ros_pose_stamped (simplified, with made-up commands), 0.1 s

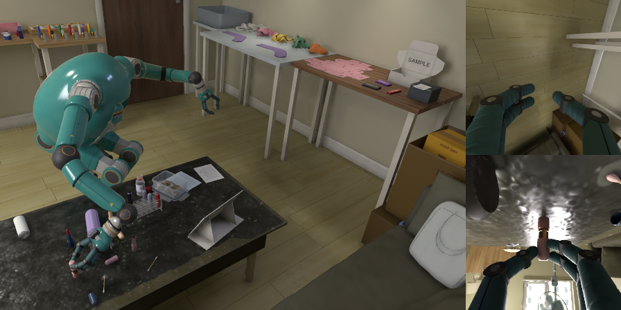R 303 -758 472, -60 -56 -57, 71 -70 -6, 13, tips 0 -16 145, 12 13 146, -12 15 147. L 560 414 575, 47 19 -86, 67 56 48, 27, tips 0 23 145, 12 -21 146, -12 -21 146. Base. Camera 895 -1522 1438, -9 85 -51, 99 14 6
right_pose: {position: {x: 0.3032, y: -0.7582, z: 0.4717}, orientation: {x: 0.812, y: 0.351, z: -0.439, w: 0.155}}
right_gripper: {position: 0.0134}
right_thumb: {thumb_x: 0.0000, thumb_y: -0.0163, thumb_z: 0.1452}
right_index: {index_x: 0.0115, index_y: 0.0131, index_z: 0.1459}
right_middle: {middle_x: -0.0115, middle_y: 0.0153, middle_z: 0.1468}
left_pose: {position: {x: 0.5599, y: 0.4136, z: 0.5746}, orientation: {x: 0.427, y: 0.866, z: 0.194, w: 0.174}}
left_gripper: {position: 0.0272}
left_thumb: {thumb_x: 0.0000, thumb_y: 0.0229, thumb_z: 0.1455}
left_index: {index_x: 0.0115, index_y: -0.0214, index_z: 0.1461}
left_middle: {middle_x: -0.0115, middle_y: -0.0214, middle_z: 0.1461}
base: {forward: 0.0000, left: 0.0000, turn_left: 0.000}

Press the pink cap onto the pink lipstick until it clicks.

right_pose: {position: {x: 0.3048, y: -0.7571, z: 0.4629}, orientation: {x: 0.795, y: 0.348, z: -0.470, w: 0.163}}
right_gripper: {position: 0.0000}
right_thumb: {thumb_x: 0.0000, thumb_y: -0.0077, thumb_z: 0.1421}
right_index: {index_x: 0.0115, index_y: 0.0092, index_z: 0.1443}
right_middle: {middle_x: -0.0115, middle_y: 0.0067, middle_z: 0.1437}
left_pose: {position: {x: 0.5599, y: 0.4136, z: 0.5748}, orientation: {x: 0.427, y: 0.866, z: 0.194, w: 0.174}}
left_gripper: {position: 0.0279}
left_thumb: {thumb_x: 0.0000, thumb_y: 0.0236, thumb_z: 0.1449}
left_index: {index_x: 0.0115, index_y: -0.0217, index_z: 0.1462}
left_middle: {middle_x: -0.0115, middle_y: -0.0217, middle_z: 0.1462}
base: {forward: 0.0001, left: 0.0000, turn_left: 0.000}
